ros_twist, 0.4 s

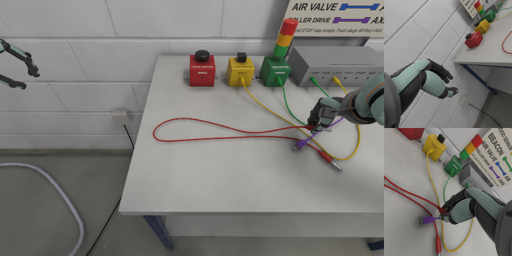R 512 -308 65, 0 3 -100, 98 -22 0, 8, tips 12 28 105, 18 48 106, 3 50 105. L 542 353 188, 27 -13 -95, -86 42 -30, 21, tips 12 -23 105, 18 -56 106, 3 -56 105. Base. Head 0 34. Camera 212 0 406, 65 0 -76, 0 -100 0

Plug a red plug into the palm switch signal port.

right_twist: {linear: {x: 0.029, y: 0.098, z: 0.010}, angular: {x: -0.02, y: -0.01, z: 1.07}}
right_gripper: {position: 0.000}
right_thumb: {thumb_x: 0.000, thumb_y: 0.000, thumb_z: 0.000}
right_index: {index_x: 0.000, index_y: 0.000, index_z: 0.000}
right_middle: {middle_x: 0.000, middle_y: 0.000, middle_z: 0.000}
left_twist: {linear: {x: 0.000, y: 0.000, z: 0.000}, angular: {x: 0.00, y: 0.00, z: 0.00}}
left_gripper: {position: 0.021}
left_thumb: {thumb_x: 0.000, thumb_y: 0.000, thumb_z: 0.000}
left_index: {index_x: 0.000, index_y: 0.000, index_z: 0.000}
left_middle: {middle_x: 0.000, middle_y: 0.000, middle_z: 0.000}
cmd_vel: {linear: {x: 0.000, y: 0.000}, angular: {z: 0.000}}
head: {pan: 0.00, tilt: 0.00}
